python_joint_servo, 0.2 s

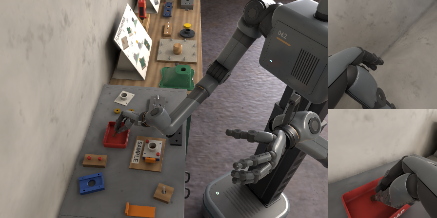R joints 17 12 -19 64 -43 -67 137, 649 -340 948, 60 -13 -79, 1 -99 17, 0, tips 17 42 124, 24 54 125, 6 56 124, -13 41 58. L joints -2 23 -18 137 -30 -49 125, 552 189 1357, 83 -55 -7, -55 -82 -13, 96, tips 17 13 122, 29 -106 123, 6 -107 125, -18 -107 121. Torso joints 856. Base. Camera 902 435 1890, -37 -59 -71, -86 52 1
right.servo_j([0.289, 0.216, -0.334, 1.110, -0.758, -1.163, 2.395])
right.gripper.move(0.000)
right.move_thumb(0.017, 0.042, 0.124)
right.move_index(0.024, 0.054, 0.125)
right.move_middle(0.006, 0.056, 0.124)
right.move_ring(-0.013, 0.041, 0.058)
left.servo_j([-0.035, 0.400, -0.319, 2.386, -0.523, -0.847, 2.175])
left.gripper.move(0.096)
left.move_thumb(0.017, 0.013, 0.122)
left.move_index(0.029, -0.106, 0.123)
left.move_middle(0.006, -0.107, 0.125)
left.move_ring(-0.018, -0.107, 0.121)
torso.move(0.856)
base.move(0.000, 0.000, 0.000)

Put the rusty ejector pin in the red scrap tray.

right.servo_j([0.288, 0.216, -0.335, 1.102, -0.760, -1.157, 2.402])
right.move_thumb(0.017, 0.048, 0.122)
right.move_index(0.024, 0.050, 0.123)
right.move_middle(0.006, 0.053, 0.123)
right.move_ring(-0.013, 0.041, 0.059)
left.servo_j([-0.036, 0.400, -0.320, 2.387, -0.524, -0.847, 2.176])
